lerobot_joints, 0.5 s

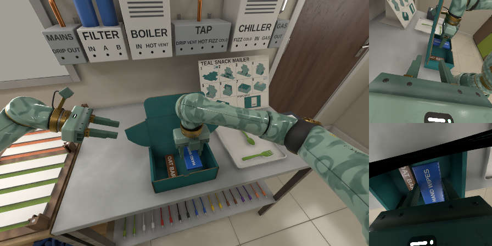R joints 76 29 -72 101 113 -124 110, 485 -120 868, 0 -1 -100, 0 -100 1, 54. L joints 72 44 -59 84 -77 77 -86, 555 118 983, -2 -89 -45, -100 0 4, 44. Torso joints 273. Base. Head -14 42. Camera 174 -20 1315, 72 -18 -67, -24 -97 0
{"right_j1.pos": 75.6, "right_j2.pos": 29.5, "right_j3.pos": -71.9, "right_j4.pos": 101.4, "right_j5.pos": 112.5, "right_j6.pos": -123.5, "right_j7.pos": 110.0, "right_grip.pos": 49, "left_j1.pos": 71.9, "left_j2.pos": 44.0, "left_j3.pos": -59.4, "left_j4.pos": 84.5, "left_j5.pos": -76.8, "left_j6.pos": 77.0, "left_j7.pos": -86.2, "left_grip.pos": 40, "t1.pos": 273.1, "forward.pos": 0.0, "left.pos": 0.0, "turn_left.pos": 0.0, "pan.pos": -13.9, "tilt.pos": 42.1}

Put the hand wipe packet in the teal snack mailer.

{"right_j1.pos": 65.7, "right_j2.pos": 27.4, "right_j3.pos": -70.0, "right_j4.pos": 95.6, "right_j5.pos": 98.3, "right_j6.pos": -116.8, "right_j7.pos": 100.7, "right_grip.pos": 44, "left_j1.pos": 71.8, "left_j2.pos": 44.0, "left_j3.pos": -59.4, "left_j4.pos": 84.5, "left_j5.pos": -76.8, "left_j6.pos": 77.0, "left_j7.pos": -86.2, "left_grip.pos": 40, "t1.pos": 273.2, "forward.pos": 0.0, "left.pos": 0.0, "turn_left.pos": 0.0, "pan.pos": -13.9, "tilt.pos": 42.1}
